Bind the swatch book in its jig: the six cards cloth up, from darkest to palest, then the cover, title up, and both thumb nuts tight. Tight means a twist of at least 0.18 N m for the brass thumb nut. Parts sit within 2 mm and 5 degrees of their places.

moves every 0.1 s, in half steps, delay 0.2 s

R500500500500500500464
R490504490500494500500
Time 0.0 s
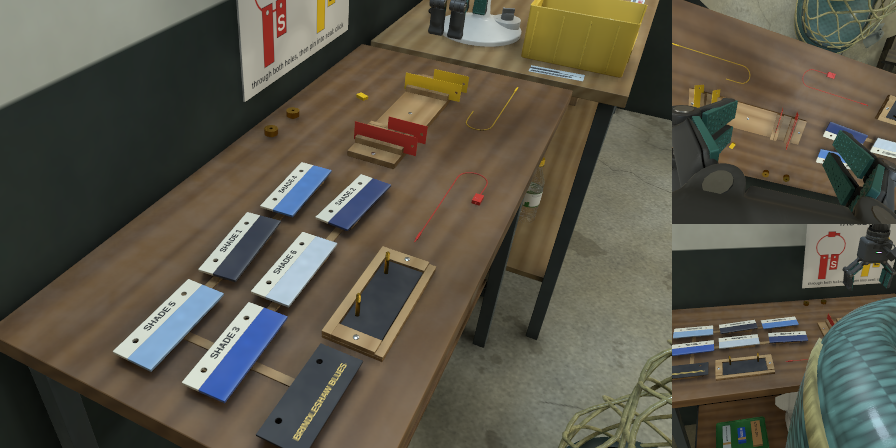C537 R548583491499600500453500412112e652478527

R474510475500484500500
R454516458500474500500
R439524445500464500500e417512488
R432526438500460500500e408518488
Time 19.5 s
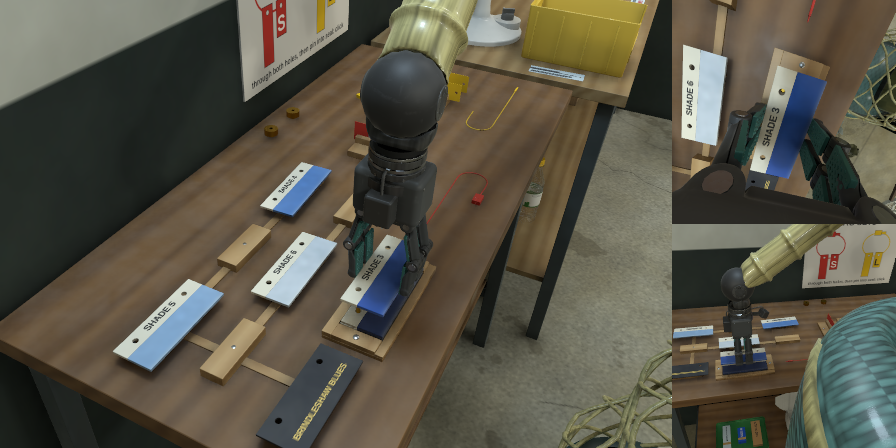C537 R515625395499600500589501454055e567502481

R501502501
R503504500
R503510500
R500516500
R500522500e490518501
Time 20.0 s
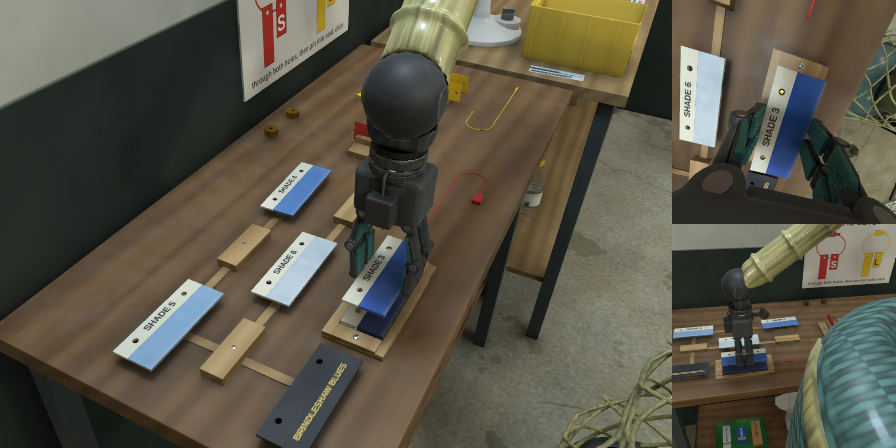C537 R516626395499600500589501453055e566502481

R500526500e489520503
R500526500e490514498
R500522500e492510494
R500512500e496506496
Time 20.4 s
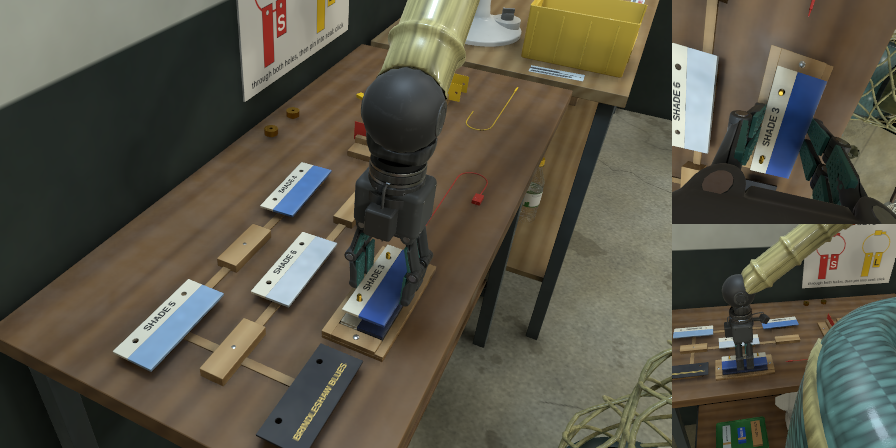C537 R516630395499600500589501454055e565505481

Re499502499
hold
hold
R500500497500500500521
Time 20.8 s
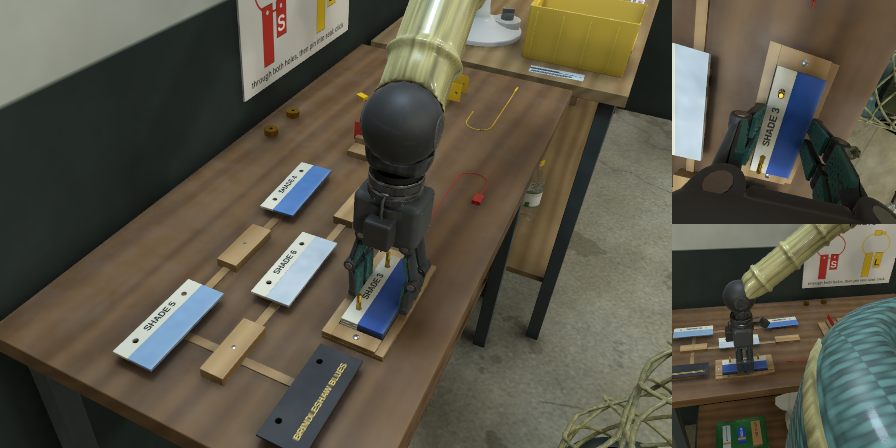C537 R516633395499600500588501453055e563506481

hold
R500500500
hold
R500496500
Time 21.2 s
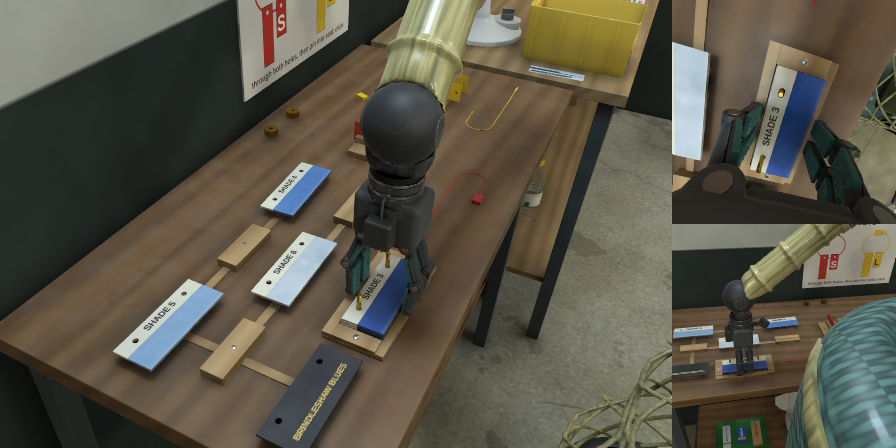C537 R516633395499600500588501453076e563506481

R500476503
R496458510
R482456536
R466466563499498499500e526502553
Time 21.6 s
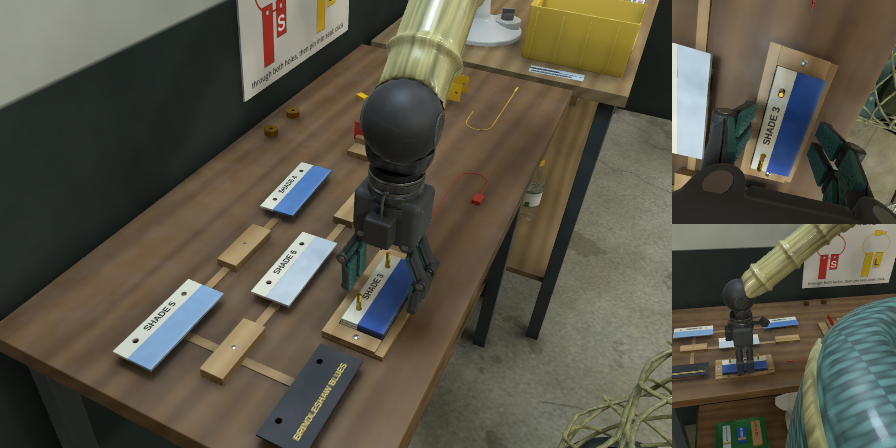C537 R515630396499600500589501454077e566503482

R457482580e524514560
R457496585500498500500e520520556
R456500587e519520551
R457500585e517520547
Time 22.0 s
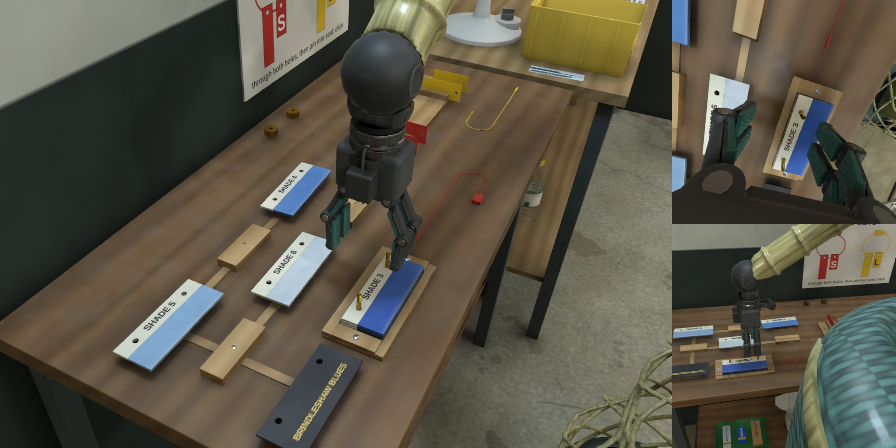C537 R508624410500600499589500454077e571505494

R456500587500498500500e518522544
R456500590e518522541
R456500590501498501500e516522537
R456500584501498501500e513522534
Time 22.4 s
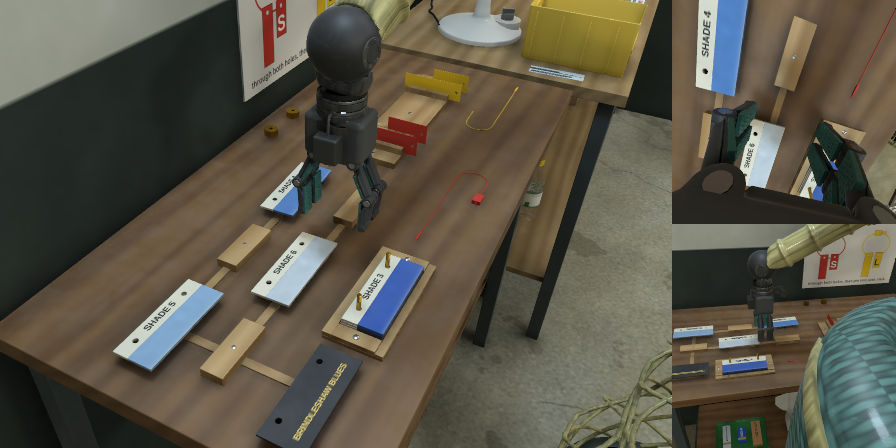C537 R498624430500600499590500456077e575510505

R457502583e511522529
R462506576501498501500e508522526
R472512555e502520517
R481514535e500516508
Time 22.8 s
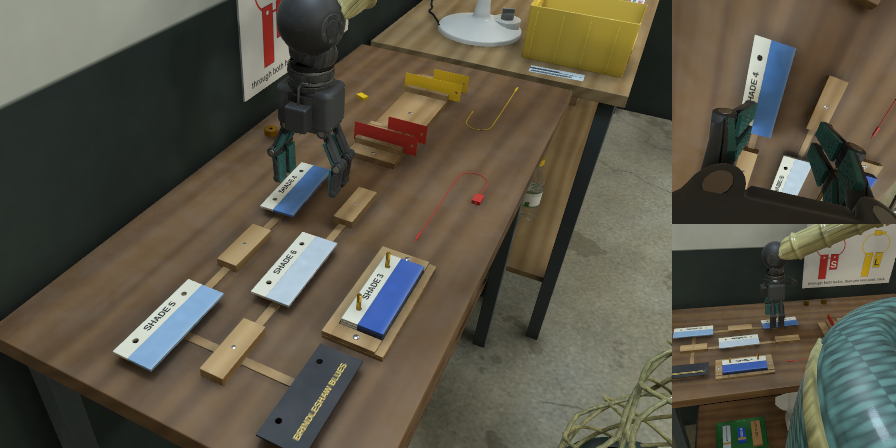C537 R489624449500600499590500457077e578516512

R493512515
hold
hold
R500498497
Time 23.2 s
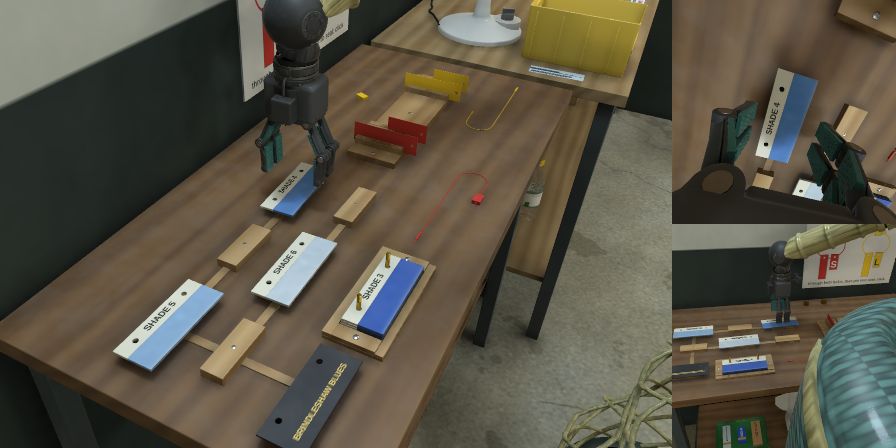C537 R485627455499600500590500457077e578518513

hold
hold
R500516500
R499532499
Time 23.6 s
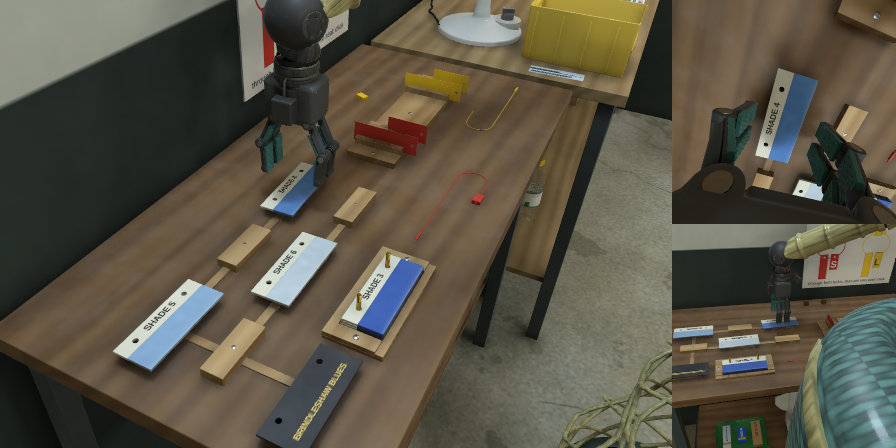C537 R485627455499600500590501457077e578518513

R499536499
R500528500
R500516500
R500504500
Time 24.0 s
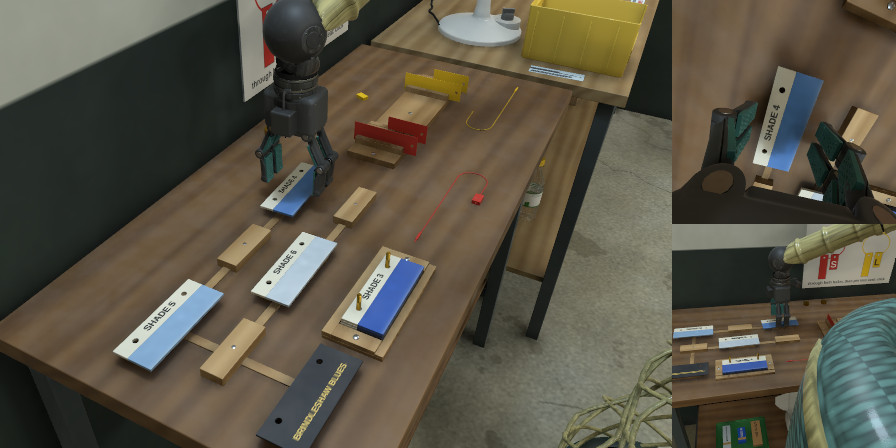C537 R485633455499600500590501457077e576521512

hold
hold
hold
R501500499500500500467
hold
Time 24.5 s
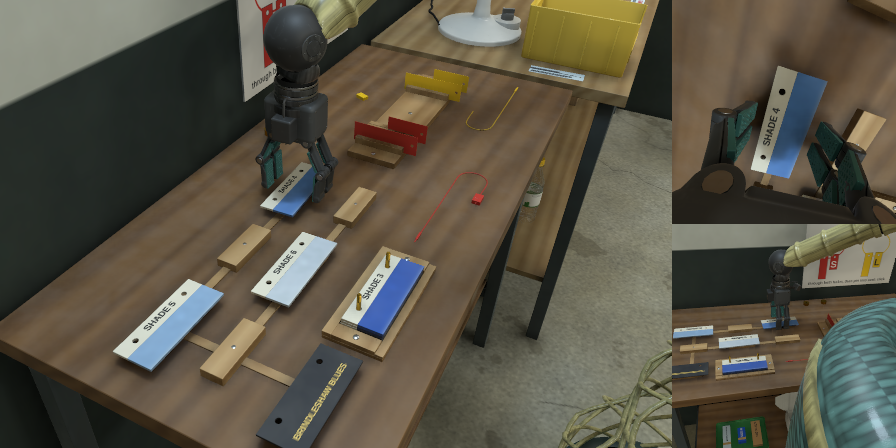C537 R485634455499600500590501457077e576521512

hold
hold
R499496499
R500476497e506492503
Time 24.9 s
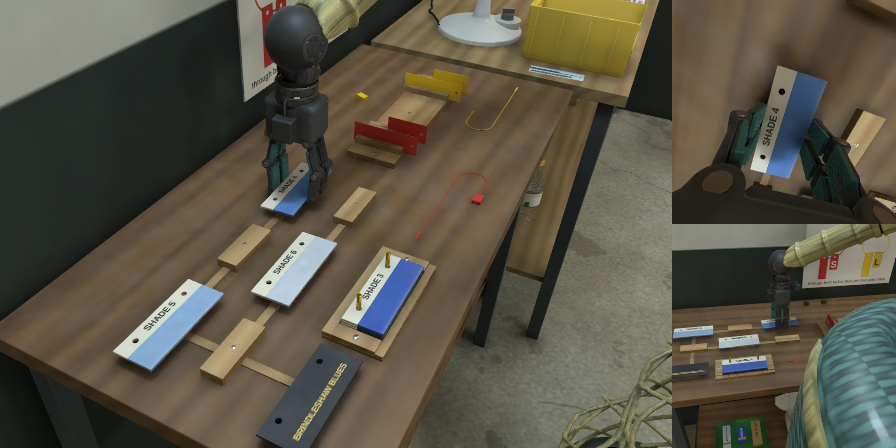C537 R485634455499600500590501457055e576521512

R504454493e511482503
R516446471e510468493
R527450444e505462482
R537470423501502499500e496466473
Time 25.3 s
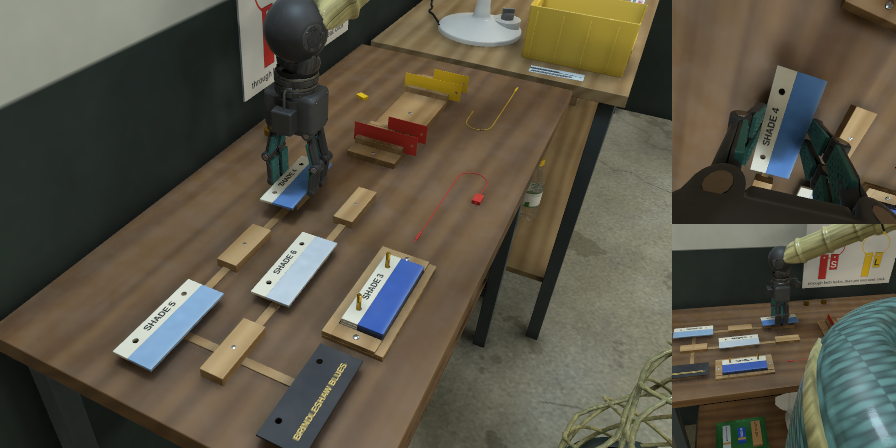C537 R486628454499600500590501457055e578517512

R544490413
R546500412
R546500412499502499500e484480463
R547498408e482482461
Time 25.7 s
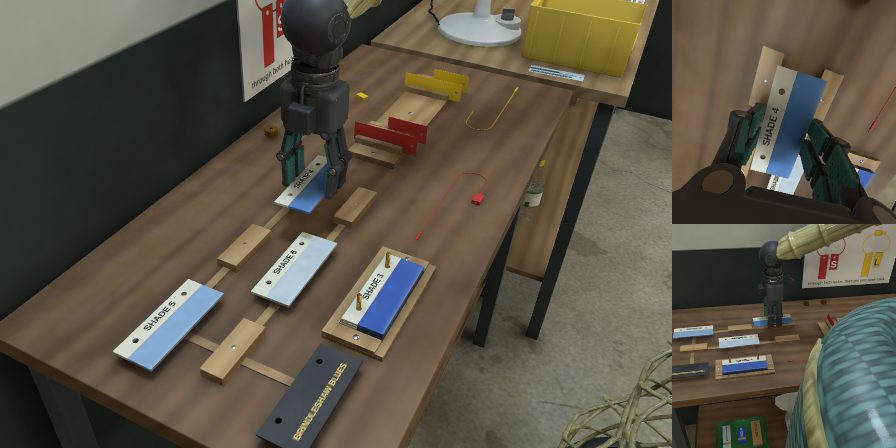C537 R495622437499600501590501456055e576509504

R546500409499502499500e482480456
R544500410e481480452
R546500412500502500500e481480452
R546500415e481482449
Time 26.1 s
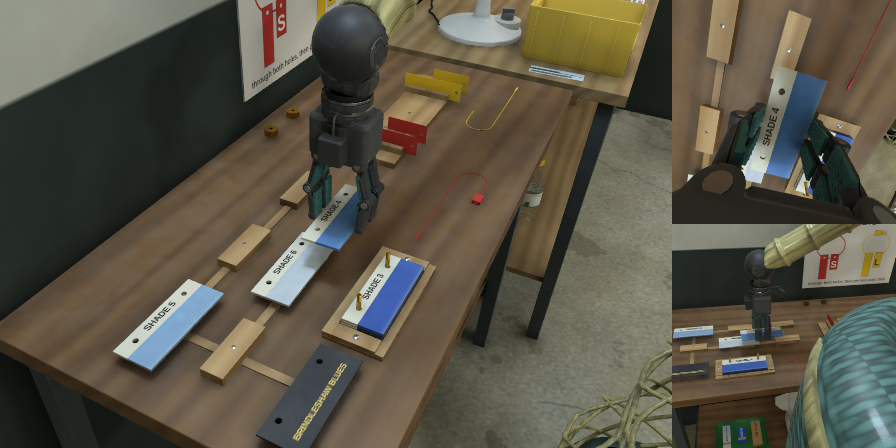C537 R505623417500600501589501455055e572505494

R541504422499502499500e481488452
R531510440e482494461
R519514462e486500474
R507510482e493504487
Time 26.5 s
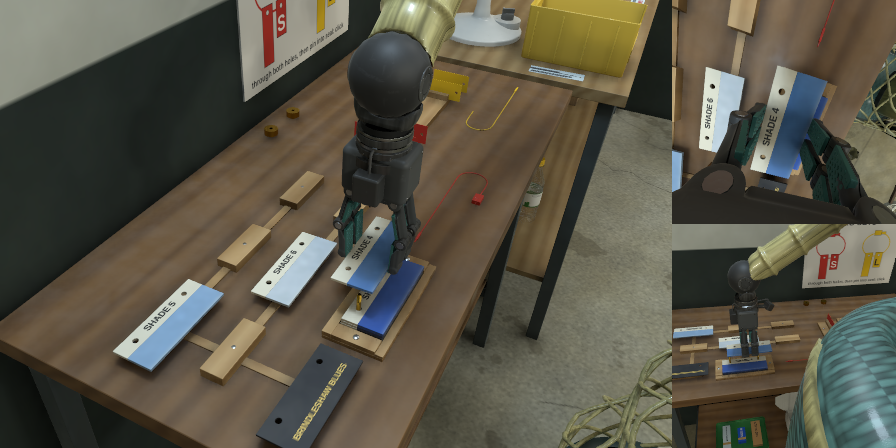C537 R514623399500600501589501454055e567501483

Re499502499
R500498500
hold
hold
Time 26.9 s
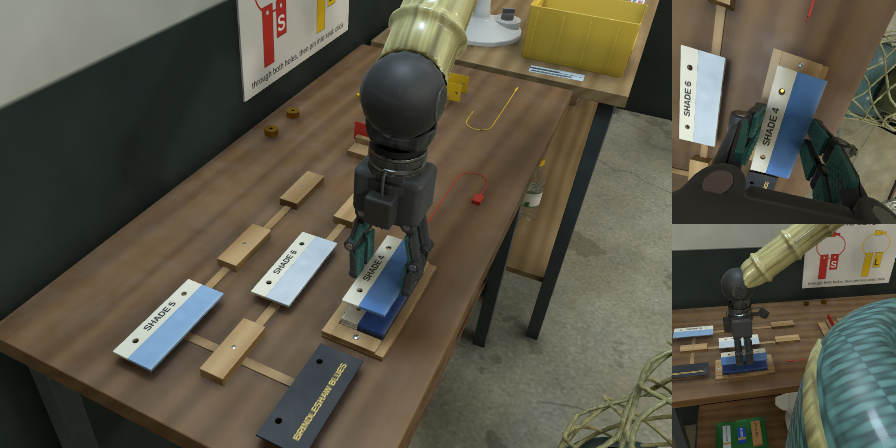C537 R516625395500600500589500454055e567502482

R500502500501500504500
R501504499
R501510499
R500518500501502501500
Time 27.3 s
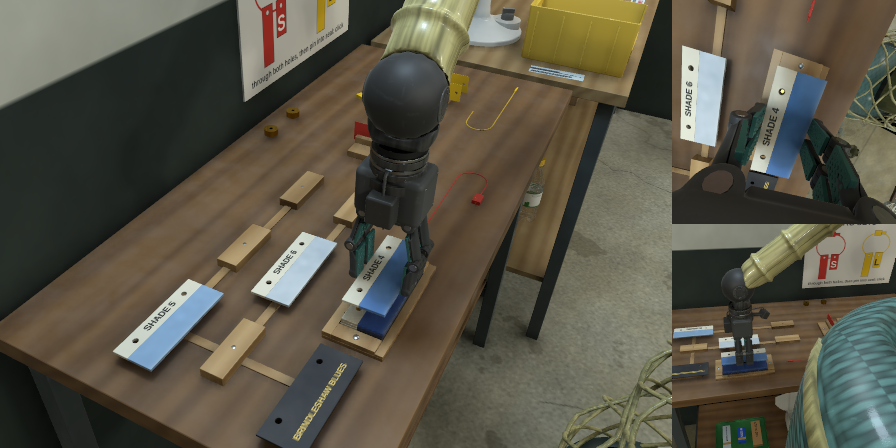C537 R516625395498600501589502454055e567501481

R500528500
R501536499e486520497
R500524500e490518501
hold
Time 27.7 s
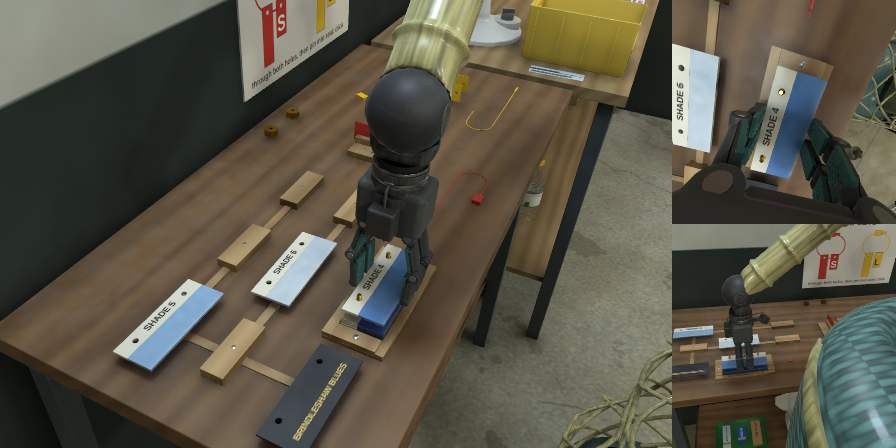C537 R516631395498600501588503453055e564503479

hold
hold
R501500499500500500521
hold
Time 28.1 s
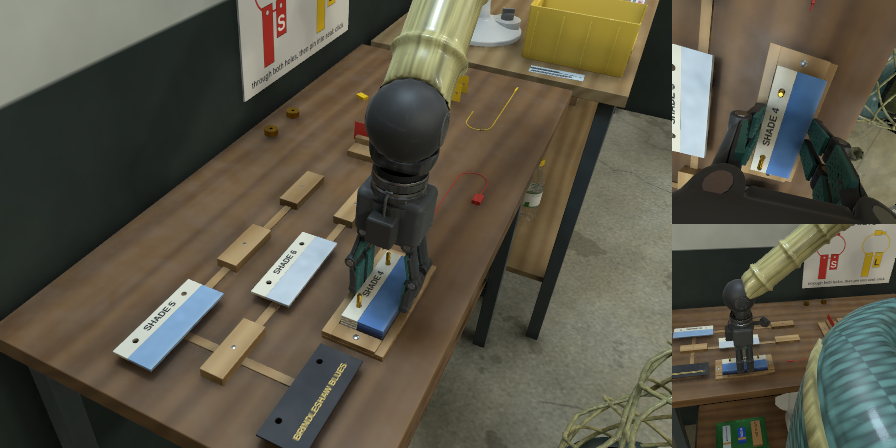C537 R516632395498600501588503453055e564504479

R500500500
hold
R499496499
R496478499
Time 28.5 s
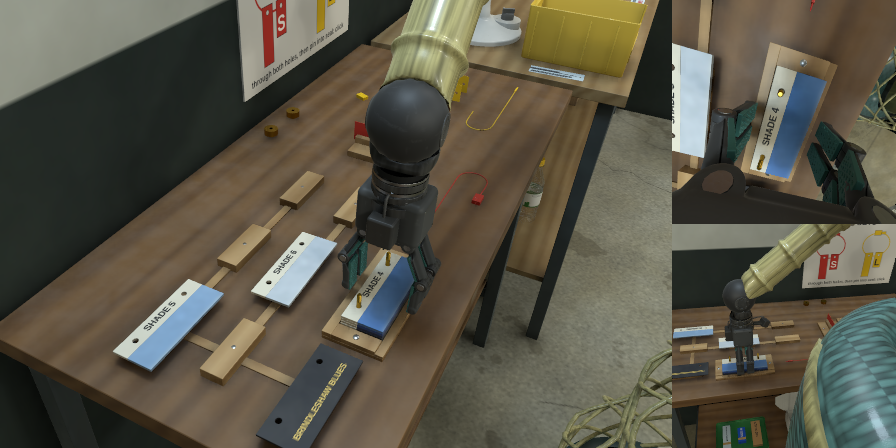C537 R516632395498600501588503453077e564504479

R486460497
R456460492
R428472486e482520490
R410488481499498499500e469538482
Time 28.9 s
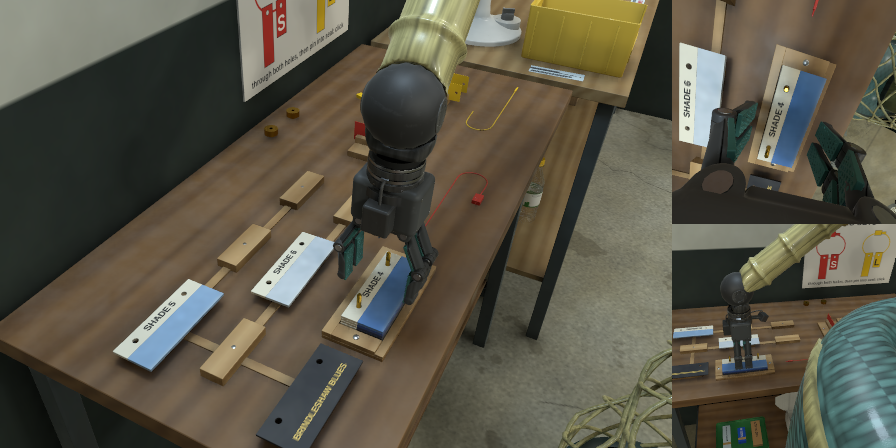C537 R511625394497600501588503453077e565502479

R406496480e465542472
R406500480500500500500e464544465
R404500481e464544460
R403502483e466542455
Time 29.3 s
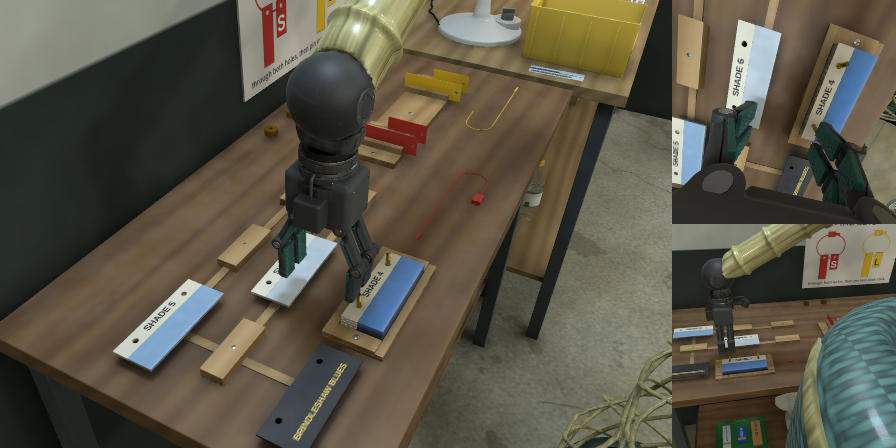C537 R491624390499600501589501454077e558511473

R403500480e467544454
R404500478499500501500e467548451
R403502480e467552446
R408504483e469552444
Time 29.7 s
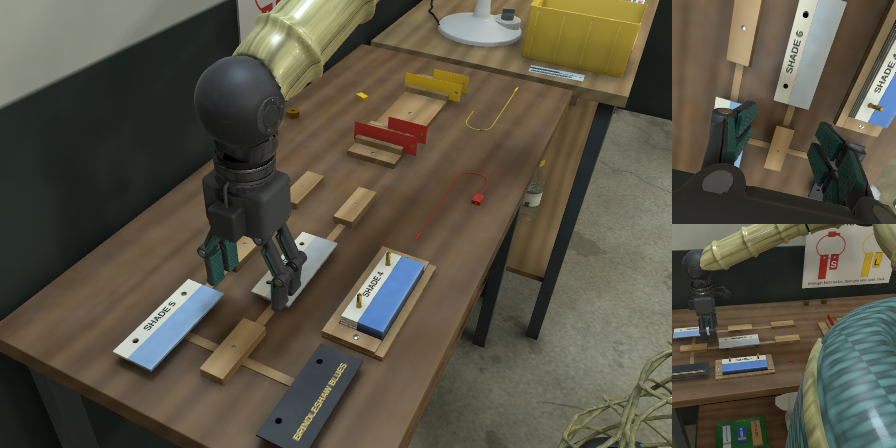C537 R470624386500600500588500453077e550522463

R418508484e471548441
R438512487e480542456
R461516491
R480512497
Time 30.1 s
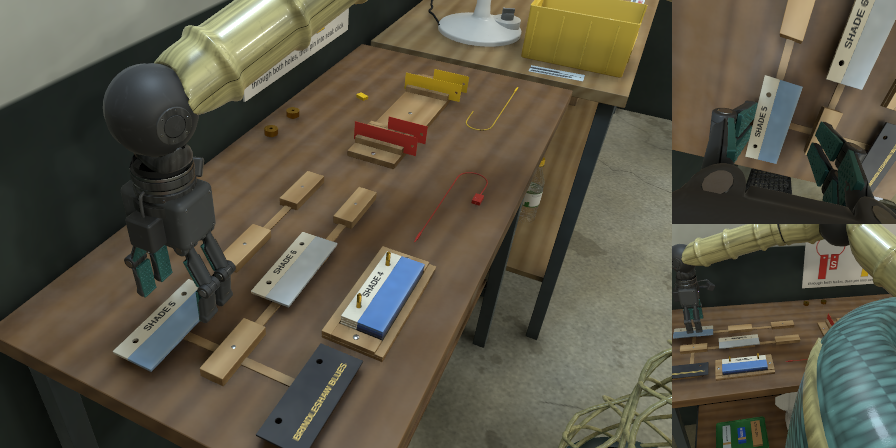C537 R452625383500600500588500453077e544533452

hold
hold
R501498499500500500500
hold
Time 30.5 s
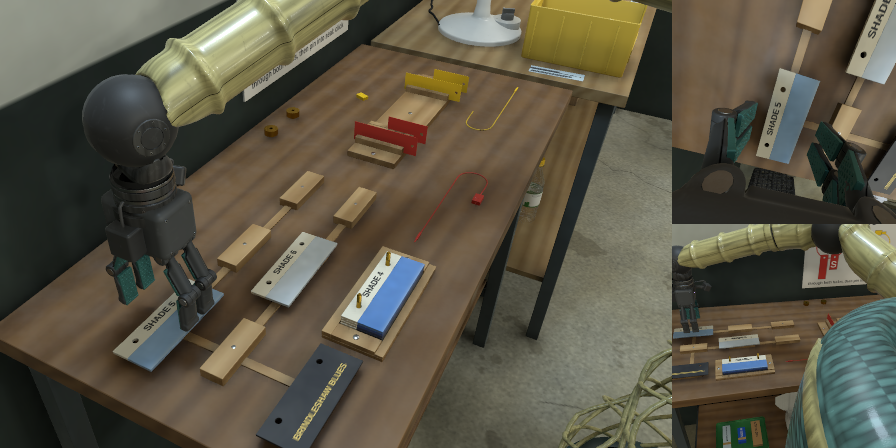C537 R450627382499600500588501453077e543535450

R501508499
R503524500
R501534499
R501532499
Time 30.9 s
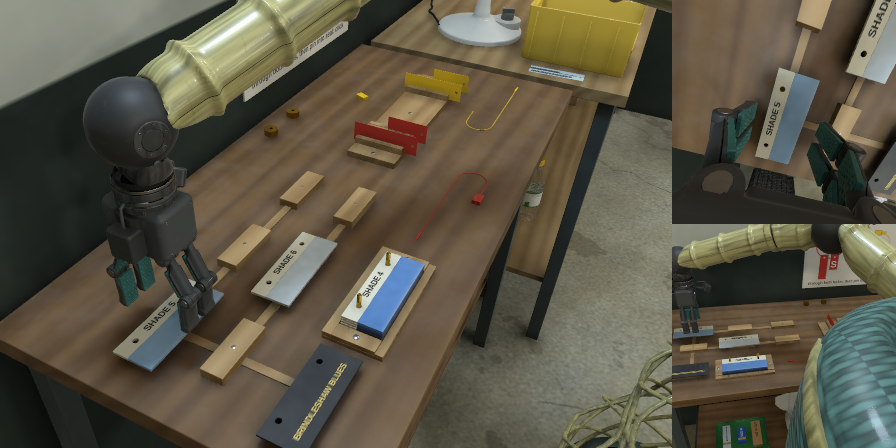C537 R450629382500600500588500453077e543536450

R500522500
hold
hold
hold
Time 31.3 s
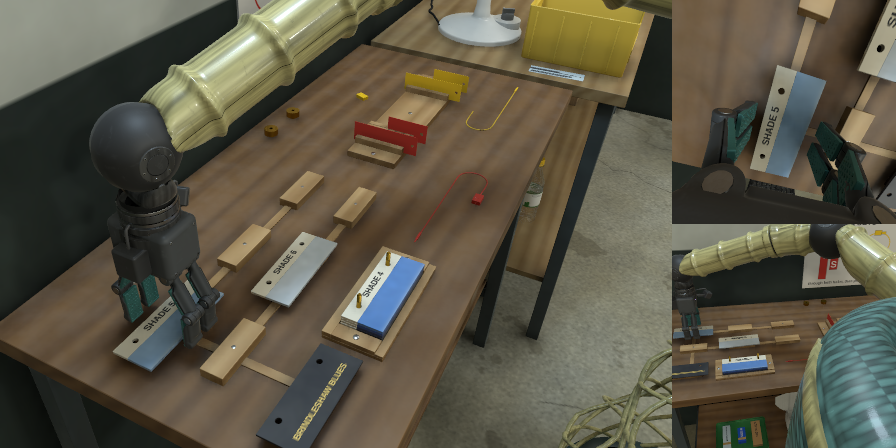C537 R450634382500600500588500453077e542539449

hold
R501500499500500500467
hold
hold
hold
